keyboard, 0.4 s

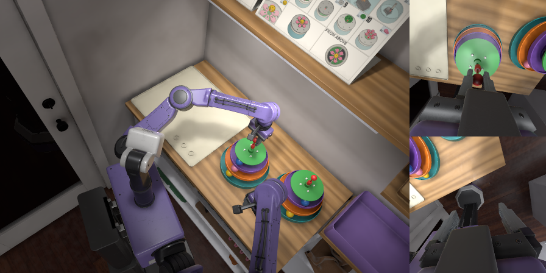R 255 1001 315, 0 100 0, 43 0 -90, 94. L 318 1109 689, 0 100 0, 65 0 -76, 24. Base. Camera 1367, 7 84 53, 100 -8 0

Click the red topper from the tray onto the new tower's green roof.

L> f14 w1 x23
